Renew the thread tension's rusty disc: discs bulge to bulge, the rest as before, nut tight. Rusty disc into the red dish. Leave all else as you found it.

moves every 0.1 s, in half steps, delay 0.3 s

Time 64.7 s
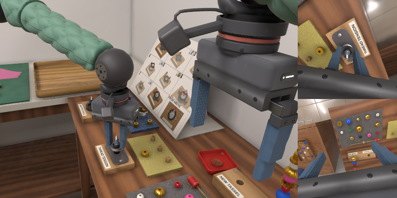C525 R527547315500600500456500590110e541510191 L482599384500600500405500530028e379518453

L568486506e567486485
L584510508e582494483
L567542504e576514489
L542562502e559524495
L517558501e540526500
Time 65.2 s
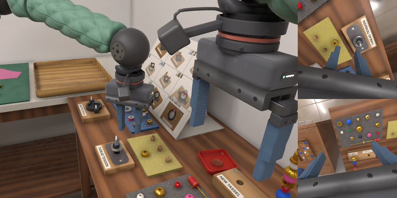C525 R527547315500600500456500590110e541510191 L493588385500600500405500530034e385511450

L504542500e527522501
L499522498e517514501
Le513506499
hold
hold
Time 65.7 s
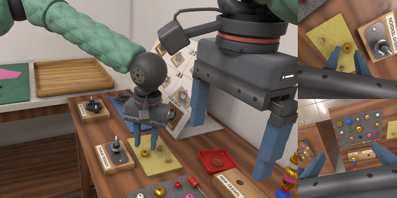C525 R527547315500600500455500590110e541509191 L502601386500600500405500530034e396515449

L498508497
L498520497
L499524498
L501518497
L498508497
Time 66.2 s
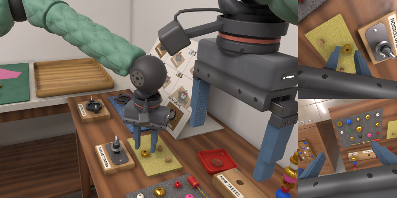C525 R527547315500600500456500590110e541510191 L502604386500600500405500530034e396515449

L498500497
L499498498
L499498498500500500478
hold
L499496498
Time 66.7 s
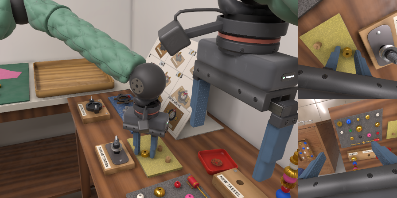C525 R527547315500600500455500590110e541510191 L502608386500600500405500530034e397518449

hold
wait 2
L499484498
L499466498
L495436496500496500500e495474492
L491414497500490500500
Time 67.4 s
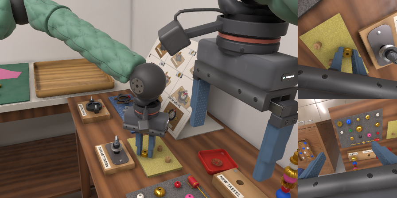C525 R527547315500600500456500590110e541510191 L502608386500600500405500530021e397518449

L478416495500480500500
L468440495500470500500
L463462495500464500500
L461478494501462502500e478488500
L461490494501462502500e481490500
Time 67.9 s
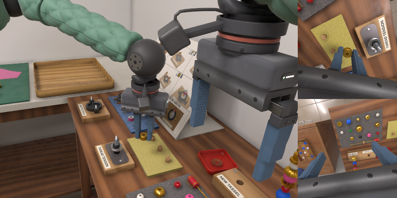C525 R527547315500600500455500590110e541510191 L499592386500600500403500522021e392511448

L462496493500462500500e481498503
L462500493500462500500e482504505
L462502493500462500500e482502502
L468508495500468500500e488502503
L473514496500476500500e495506503
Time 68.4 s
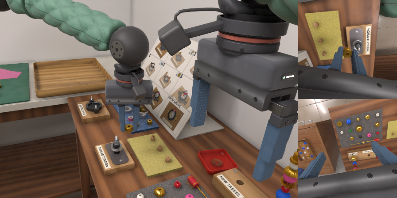C525 R527547315500600500456500590110e541510191 L490587385500600500401500488021e383509449

L488508496500488500500
L495502496
hold
hold
hold
